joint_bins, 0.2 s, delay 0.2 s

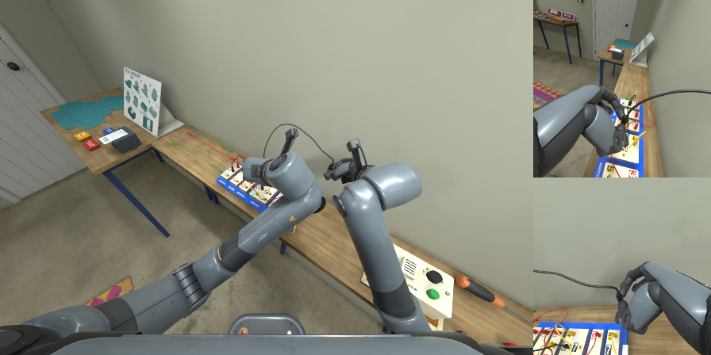R joints 0 17 -16 144 -3 -92 92, 498 -188 237, 47 55 -69, 64 -75 -16, 0, tips 17 36 107, 25 57 109, 6 45 64, -14 43 57. L joints 25 -2 -47 109 -36 -115 131, 529 9 229, 67 -24 -71, -21 -97 13, 0, tips 16 -36 108, 25 -56 109, 6 -46 63, -14 -43 56. Torso joints 718. Base. Head 0 48. Camera 129 -1 621, 67 0 -74, 0 -100 0

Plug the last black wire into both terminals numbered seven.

128 128 128 128 128 128 128 0 128 128 128 128 128 128 128 128 128 128 128 128 128 128 128 128 128 128 128 1 128 128 128 128 128 128 128 128 128 128 128 128 128 128 128 123 128 128
